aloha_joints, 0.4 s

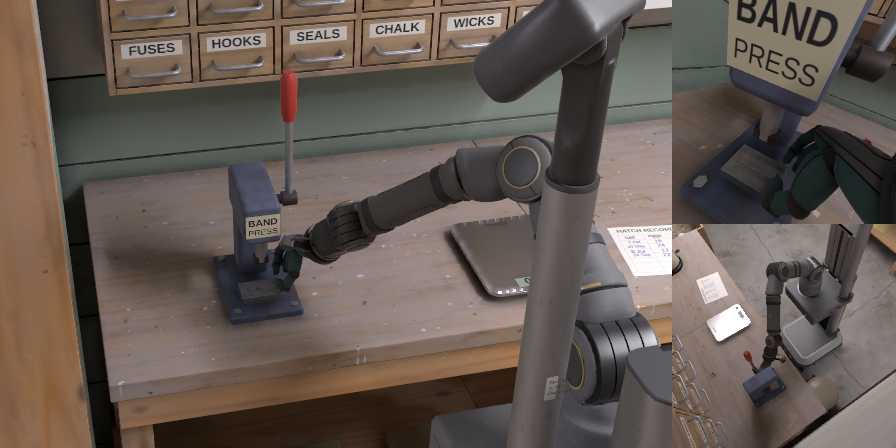R joints -1 51 41 91 -96 21 114, 555 324 36, 1 45 -90, 100 -2 0, 12, tips 14 21 90, 15 55 91, 5 36 61. Torso joints 557. Camera -893 619 1115, 81 -22 -55, -25 -97 2
[-0.013, 0.885, 0.708, 1.590, -1.683, 0.368, 1.996, 0.15, 0.014, 0.021, 0.090, 0.015, 0.055, 0.091, 0.005, 0.036, 0.061, 0.557]

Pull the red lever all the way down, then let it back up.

[0.392, 0.776, 0.902, 1.761, -1.423, 0.143, 1.628, 0.20, 0.014, 0.018, 0.091, 0.014, 0.060, 0.092, 0.005, 0.036, 0.063, 0.557]
